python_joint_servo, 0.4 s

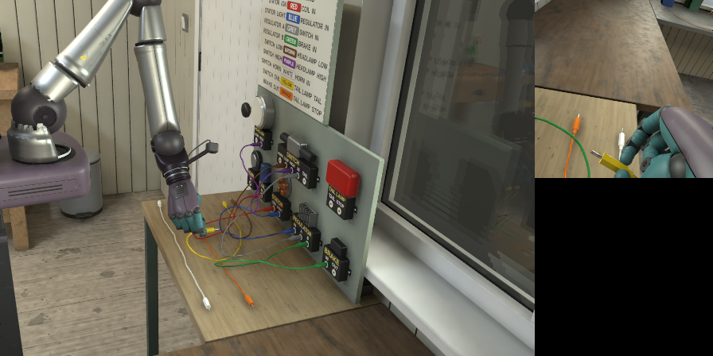R joints -4 44 -23 130 82 -26 25, 370 -227 125, 34 -16 -93, -39 -92 1, 0, tips 17 35 107, 19 54 109, 7 45 63, -10 43 56, -22 42 51. Torso joints 755. Base. Camera -85 -1220 742, 49 78 -39, 86 -50 7
arm.servo_j([-0.070, 0.761, -0.400, 2.276, 1.430, -0.454, 0.445])
arm.gripper.move(0.000)
arm.move_thumb(0.017, 0.035, 0.107)
arm.move_index(0.019, 0.054, 0.109)
arm.move_middle(0.007, 0.045, 0.063)
arm.move_ring(-0.010, 0.043, 0.056)
arm.move_little(-0.022, 0.042, 0.051)
torso.move(0.755)
base.move(0.000, 0.000, 0.000)

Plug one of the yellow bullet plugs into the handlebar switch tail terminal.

arm.servo_j([-0.126, 0.615, -0.304, 2.150, 1.805, -0.553, -0.060])
arm.move_thumb(0.019, 0.046, 0.101)
arm.move_index(0.021, 0.043, 0.101)
arm.move_little(-0.022, 0.042, 0.052)
base.move(0.000, 0.000, 0.001)
